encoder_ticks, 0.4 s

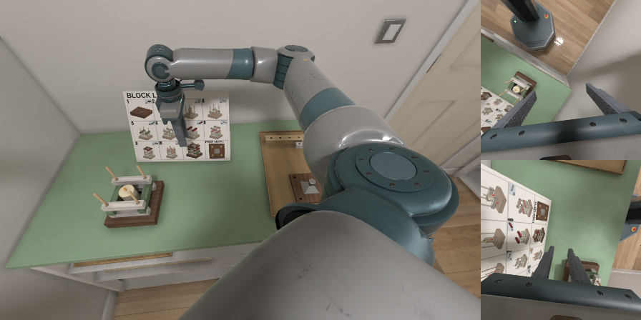R joints 79 48 -78 105 84 -95 8, 597 -277 996, 0 0 -100, -74 67 0, 35. L joints 101 47 -70 102 -76 115 -121, 562 290 1241, 0 0 -100, 0 100 0, 128. Torso joints 765. Base. Head -46 50. Camera 110 -55 1485, 44 -46 -77, -72 -70 0
2947,2595,1162,3242,3000,964,2140,35,3199,2586,1247,3209,1187,3357,675,128,765,0,0,2048,1525,2621

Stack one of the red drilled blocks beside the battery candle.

2903,2765,1173,3295,3000,998,2031,35,3197,2586,1246,3210,1185,3356,675,128,766,0,0,2048,1526,2621
